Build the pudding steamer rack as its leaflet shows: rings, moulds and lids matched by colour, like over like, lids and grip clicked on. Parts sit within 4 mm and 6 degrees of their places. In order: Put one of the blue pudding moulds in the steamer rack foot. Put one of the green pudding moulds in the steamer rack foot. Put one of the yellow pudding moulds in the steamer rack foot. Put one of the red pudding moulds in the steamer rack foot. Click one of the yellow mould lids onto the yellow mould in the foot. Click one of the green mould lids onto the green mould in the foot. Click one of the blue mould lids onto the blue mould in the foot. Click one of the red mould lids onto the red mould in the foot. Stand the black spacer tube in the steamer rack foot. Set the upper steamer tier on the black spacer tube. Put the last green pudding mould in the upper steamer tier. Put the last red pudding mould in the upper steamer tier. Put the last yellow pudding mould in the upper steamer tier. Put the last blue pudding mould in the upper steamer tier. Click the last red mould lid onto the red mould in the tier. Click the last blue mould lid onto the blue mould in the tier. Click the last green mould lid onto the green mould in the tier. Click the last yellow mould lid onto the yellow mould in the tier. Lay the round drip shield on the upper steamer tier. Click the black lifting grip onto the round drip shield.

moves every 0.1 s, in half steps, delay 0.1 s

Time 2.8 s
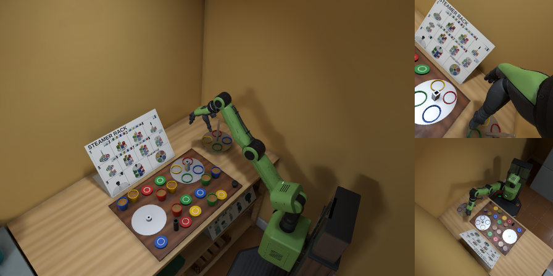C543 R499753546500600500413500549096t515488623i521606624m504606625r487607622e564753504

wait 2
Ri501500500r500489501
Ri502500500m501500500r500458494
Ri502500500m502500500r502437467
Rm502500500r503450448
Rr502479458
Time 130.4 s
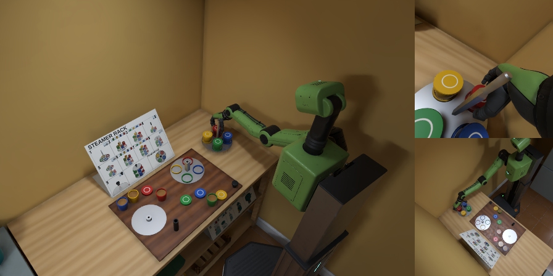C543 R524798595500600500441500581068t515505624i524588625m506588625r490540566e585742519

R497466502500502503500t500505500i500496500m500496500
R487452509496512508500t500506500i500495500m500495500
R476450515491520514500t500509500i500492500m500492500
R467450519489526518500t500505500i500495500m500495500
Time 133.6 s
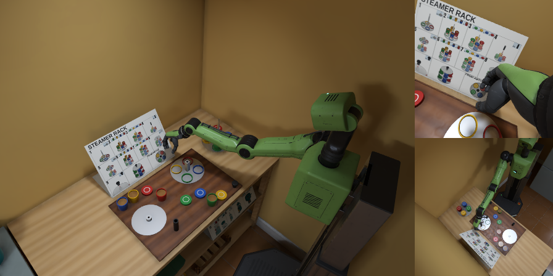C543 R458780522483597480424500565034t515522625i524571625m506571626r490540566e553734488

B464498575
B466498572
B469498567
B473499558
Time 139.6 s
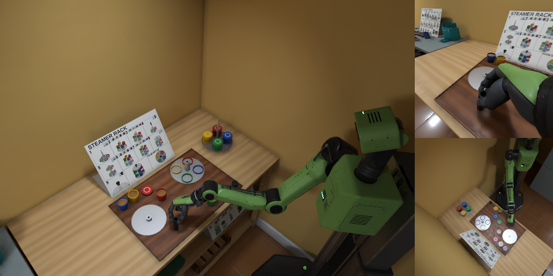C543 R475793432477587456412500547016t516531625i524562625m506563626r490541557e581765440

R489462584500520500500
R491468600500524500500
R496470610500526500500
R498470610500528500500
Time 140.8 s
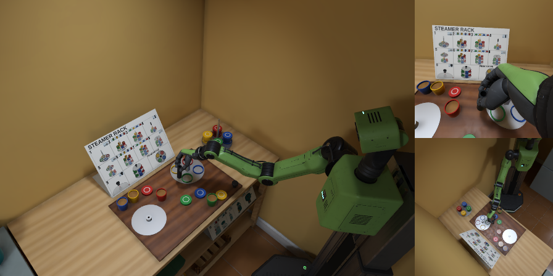C543 R476773494457586474449500586016t516531625i524562625m506563626r490542556e579758474

R536470605502530499500
R538470603500530500500
R542472603500532500500
R547472602500532500500
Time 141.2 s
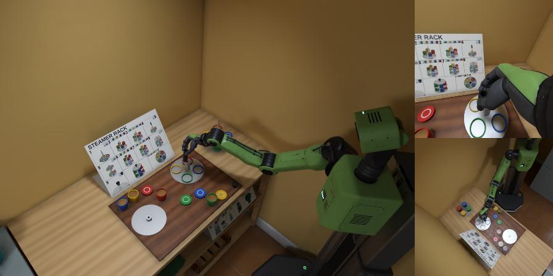C543 R483767517452587484469500595016t516532625i524562625m506563626r490542556e581754486

R552474598500532500500
R555472596502532499500t499515495i498494498r500501499
R557472595502534499500
R560472593500534500500
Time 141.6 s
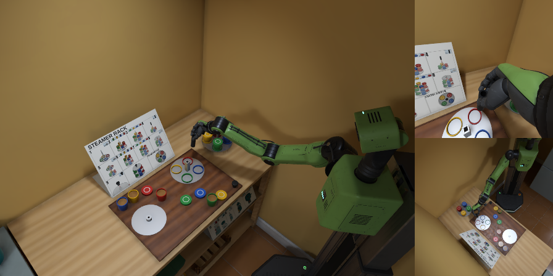C543 R492761538450587496492500600016t515532625i524562625m506564626r490542556e585749497

R563472590500534500500
R567472589500536500500
R572472586500536500500
R574472582502536499500
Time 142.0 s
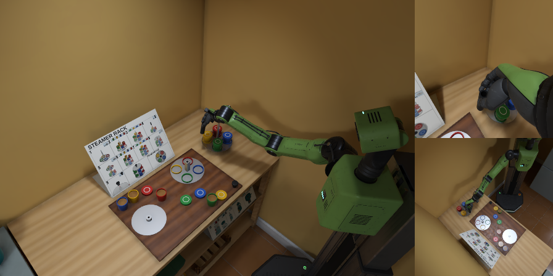C543 R505756558451587508518501598016t514531624i523561625m506564626r490543555e590743506

R574472578502536499500
R571474570500534500500
R559480554500526500500
R541486537502518499500
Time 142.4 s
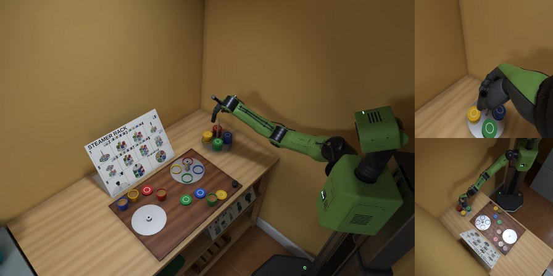C543 R519750575454586521542501591016t514531624i523561625m506564626r490543555e595736514

R523494518
R509498506500504500500
hold
hold
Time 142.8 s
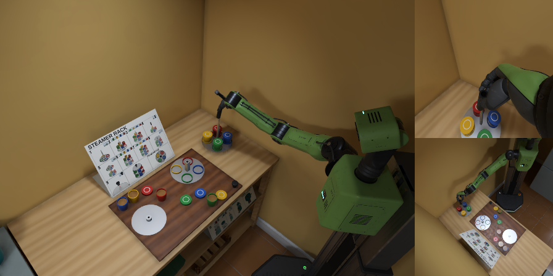C543 R525748580456587525550500587016t514531624i523561625m506564626r490543555e596734516

Rt502515496
hold
hold
R499500498499496496500
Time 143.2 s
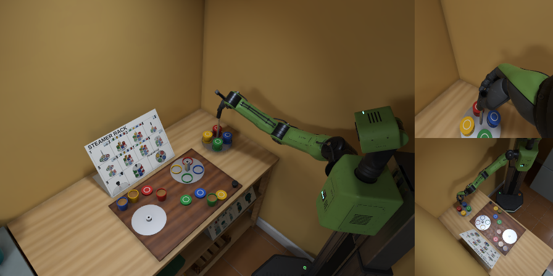C543 R525748580456586525550500587016t515531625i523561625m506563626r490543555e596734516

R497502500497490490500
R494502499497486485500
R493504500497484485500
R496516501
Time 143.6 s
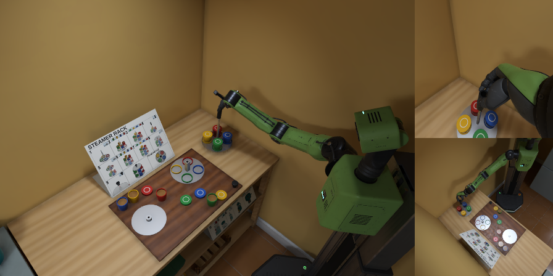C543 R525749580462590520543498590016t515531625i523561625m506563626r490543555e595733516

R499530498
R502546499500500500500
R500554500
R500558500500498500500
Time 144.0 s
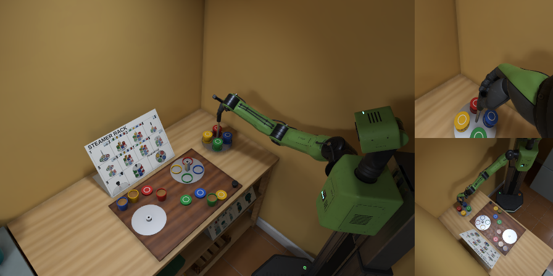C543 R525756580464591519541497591016t515531625i523561625m506563626r490543555e595735515

R500562500500496500500t500516495
R500564500500496500500
R500562500500496500500
R500562500500494500500
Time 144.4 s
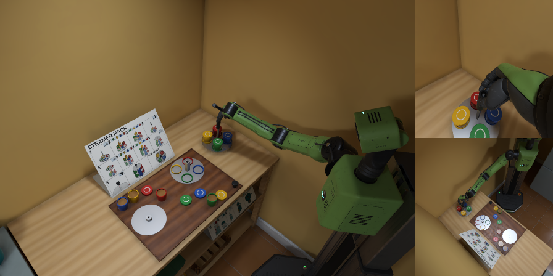C543 R524770580463591518538497592016t515531625i523561625m506563626r490543555e597739513

R500562500500492500500
R502564499500492500500
R500564500500490500500
R500560500501490502500
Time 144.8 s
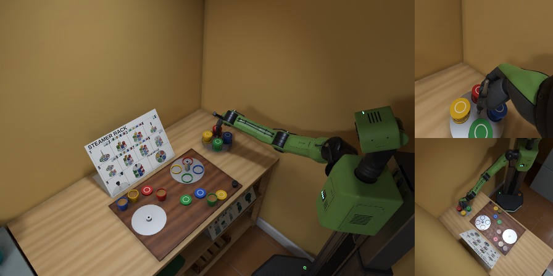C543 R524783580462591516533497594016t515531625i523561625m506563626r490543555e599743511

R500554500501490502500
R499542498500492500500
R502530499500494500500t500512497i500495499m500492497
R500514500t500504499i500498499m500497499
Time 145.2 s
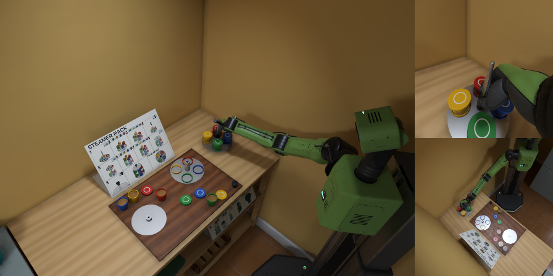C543 R524793580461591513527497596016t515531625i523561625m506563626r490543555e599746509

Rt500499500i500501500m500501500
Rt500498500i499503500m500502500
Rt500497500i499504500m500503500
Rt500496500i500504500m500504500
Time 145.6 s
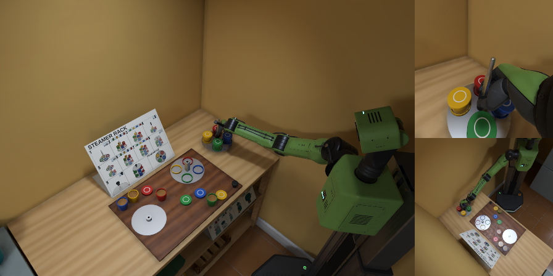C543 R524795580461591513526497596020t515529625i523564625m506565626r490543555e599746509

Rt500494499i500505500m500505499r500498505
Rt500496499m500503499r500499505
Ri500503500r500499505
Rr500499506
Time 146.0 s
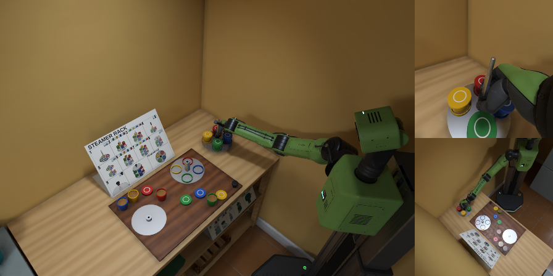C543 R524795580461591513526497596031t514524624i523569625m506570625r490542560e599746509

hold
Rr500499504
hold
hold
R500482500500504500500
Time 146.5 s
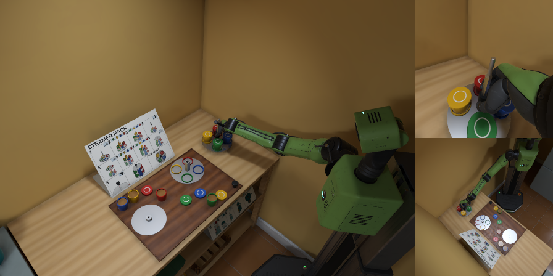C543 R524795580461591513526497596031t514524624i523570625m506570625r490540566e599746509

R499460498500508500500
R499432498500512500500
R500412497499514498500
R499396498499514498500
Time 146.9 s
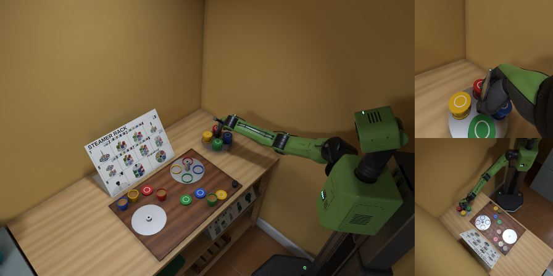C543 R524787580461591515531497595031t514523624i523570625m506570625r490540566e599745510

R495392496499510498500
R483402483499498496500
R466422467497486492500
R454458457496474491500
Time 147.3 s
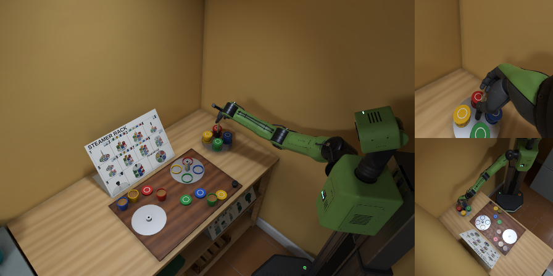C543 R523766579464592517537497593031t514523624i523570625m506570625r490540566e596739513

R446492450496468488500
R445518448496466488500
R448526449497466490500
R450530448499466488500
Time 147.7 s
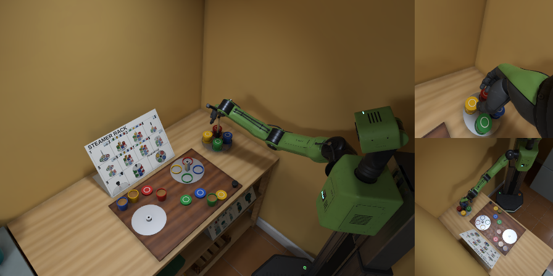C543 R513762568469595507516498599031t514523624i523570625m506570625r490540566e589738509

R451530446499464488500
R453530445499464488500
R453530445500466490500i501501500m500501500
R456530446500466490500
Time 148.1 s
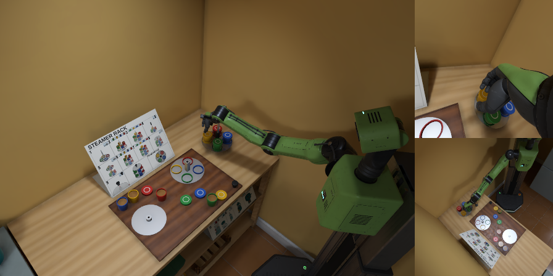C543 R504768557477597499490498600031t514523624i523570625m506570625r490540566e584741503

R459530443502466489500
R459528443503464490500
R460528442503466490500t501499501
R463528443503466490500
